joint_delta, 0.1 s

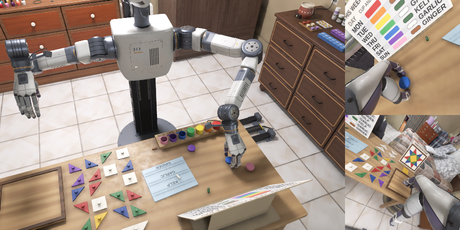R joints -40 73 83 119 89 -96 12, 355 -493 278, 0 0 -100, 100 0 0, 96, tips 15 -12 123, 21 106 124, 4 106 125, -13 107 122, -28 104 102. L joints 98 47 -120 94 -125 47 -108, 640 260 16, 0 0 -100, -100 -8 0, 47, tips 15 -16 124, 24 -77 125, 7 -78 125, -10 -40 66, -21 -39 59. Torso joints 579. Base. Camera 1266 -197 1025, -68 20 -71, 27 96 1

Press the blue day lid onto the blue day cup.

L499500500500498500501501t500500500m500500500r500500500l500500500 B500500500
